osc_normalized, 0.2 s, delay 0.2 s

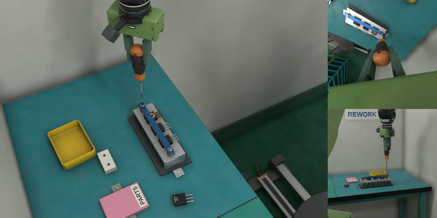R 792 -61 223, 0 0 -100, 98 -19 0, 31. Base. Camera 625 533 769, 12 -64 -76, -99 -17 -1

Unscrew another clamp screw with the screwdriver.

[0.005, 0.007, 0.000, -0.004, 0.010, 0.487, 1.00, 0.000, 0.000, 0.000]
